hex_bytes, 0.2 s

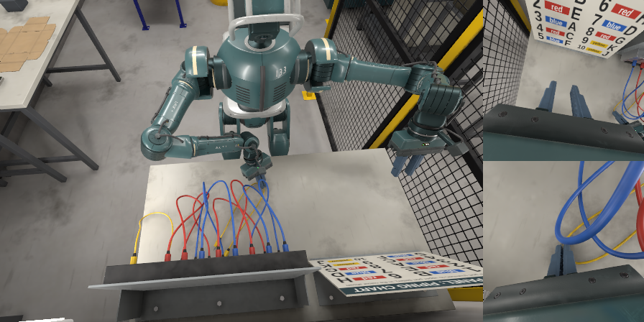R 63 871 387, 27 88 -38, -82 0 -57, 2. L 427 591 299, 3 93 -36, -100 0 -9, 28. Base. Camera 887, -2 87 49, 100 2 0

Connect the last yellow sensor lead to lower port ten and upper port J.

7BA69F7448797F672AFFA800800800800800800BEA800800800
